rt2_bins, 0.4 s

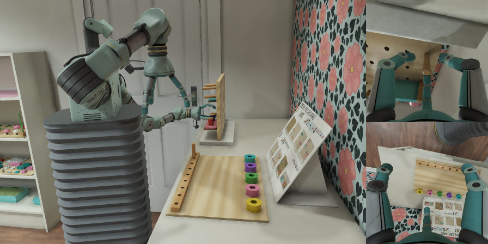R 304 -410 351, 0 0 -100, 57 82 0, 142, tips 0 -82 147, 71 41 147, -71 41 147. L 633 495 85, 96 -29 0, 23 74 -63, 57, tips 0 37 146, 31 -18 147, -31 -18 146. Base. Camera 313 -1289 530, 6 96 -26, 100 -8 -5

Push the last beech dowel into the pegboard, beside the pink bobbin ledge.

0 128 128 128 128 128 128 0 128 128 128 128 128 128 128 128 128 111 132 129 129 127 126 152 128 128 128 128 128 128 128 128 128 128 128 128
